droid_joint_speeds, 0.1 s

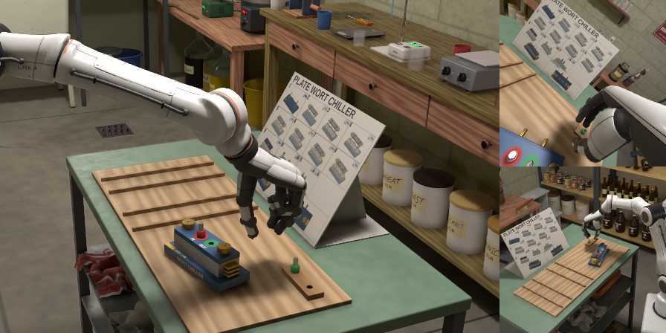R joints 48 29 80 16 53 -66, 596 -457 119, -2 2 -100, 98 -21 -2, 33, tips 21 39 177, 34 93 178, 9 94 178, -14 57 94, -30 55 85. Torso joints 459. Base. Camera -363 -1322 806, 66 63 -40, 70 -72 3

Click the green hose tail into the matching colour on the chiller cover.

[0.03, 0.49, -0.61, -0.08, 0.14, 0.00, 0.76, 0.000, 0.000, 0.000, 0.000, 0.000, 0.000, 0.000, 0.000, 0.000, 0.000, 0.000, 0.000, 0.000, 0.000, 0.000, 0.000, 0.000, 0.000, 0.00]
